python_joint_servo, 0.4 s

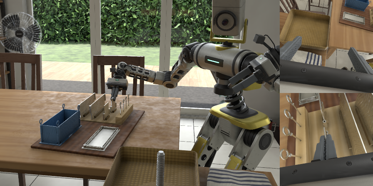R joints -12 46 38 89 -87 88 -69, 378 -472 92, 53 56 -63, 73 -68 1, 2. L joints -13 69 63 123 -70 91 -12, 339 357 367, 63 -48 -62, -63 -77 -4, 110. Torso joints 355. Base. Camera 1099 1088 635, -47 -83 -29, -87 49 1
right.servo_j([-0.210, 0.807, 0.671, 1.549, -1.517, 1.532, -1.205])
right.gripper.move(0.002)
left.servo_j([-0.232, 1.203, 1.103, 2.147, -1.222, 1.581, -0.214])
left.gripper.move(0.110)
torso.move(0.355)
base.move(0.000, 0.000, 0.000)

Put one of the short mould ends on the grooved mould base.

right.servo_j([-0.213, 0.815, 0.681, 1.562, -1.511, 1.539, -1.188])
right.gripper.move(0.000)
